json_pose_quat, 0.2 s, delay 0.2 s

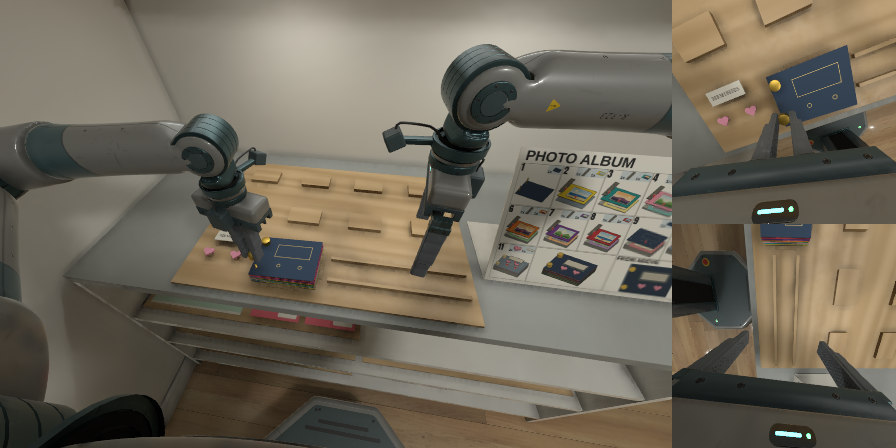R 447 -101 167, 1 0 -100, 99 -14 1, 128. L 428 244 80, 0 0 -100, -21 -98 0, 20. Base. Head 9 47. Camera 134 13 524, 67 10 -73, 15 -99 0
{"right": {"position": [0.447, -0.101, 0.167], "rotation": [0.003, 0.754, 0.656, 0.001], "gripper": 0.128}, "left": {"position": [0.428, 0.244, 0.080], "rotation": [0.000, -0.994, 0.108, 0.001], "gripper": 0.020}, "base": [0.000, 0.000, 0.000], "head": [0.150, 0.819]}

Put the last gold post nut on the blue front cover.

{"left": {"position": [0.418, 0.239, 0.068], "gripper": 0.012}}
